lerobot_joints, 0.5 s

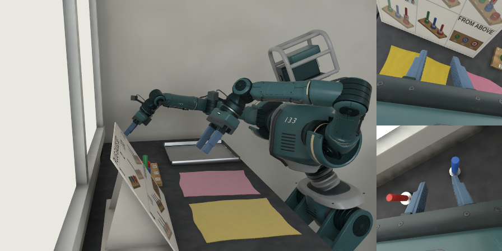R joints 98 65 -85 80 -115 71 43, 611 -501 970, 60 -28 -75, -43 -90 -1, 46. L joints 145 46 -122 111 -88 66 62, 513 203 1061, 64 0 -77, 0 -100 0, 46. Torso joints 263. Base. Camera 915 1256 1357, -31 -93 -20, -95 32 -1
{"right_j1.pos": 98.2, "right_j2.pos": 64.8, "right_j3.pos": -85.5, "right_j4.pos": 79.8, "right_j5.pos": -115.4, "right_j6.pos": 70.5, "right_j7.pos": 42.9, "right_grip.pos": 42, "left_j1.pos": 144.7, "left_j2.pos": 45.6, "left_j3.pos": -122.3, "left_j4.pos": 111.4, "left_j5.pos": -87.8, "left_j6.pos": 66.1, "left_j7.pos": 62.2, "left_grip.pos": 41, "t1.pos": 263.0, "forward.pos": 0.0, "left.pos": 0.0, "turn_left.pos": 0.0}

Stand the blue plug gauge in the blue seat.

{"right_j1.pos": 97.7, "right_j2.pos": 65.3, "right_j3.pos": -84.9, "right_j4.pos": 74.6, "right_j5.pos": -116.4, "right_j6.pos": 69.0, "right_j7.pos": 41.3, "right_grip.pos": 42, "left_j1.pos": 144.7, "left_j2.pos": 45.6, "left_j3.pos": -122.3, "left_j4.pos": 111.4, "left_j5.pos": -87.8, "left_j6.pos": 66.1, "left_j7.pos": 62.2, "left_grip.pos": 41, "t1.pos": 263.0, "forward.pos": 0.0, "left.pos": 0.0, "turn_left.pos": 0.0}
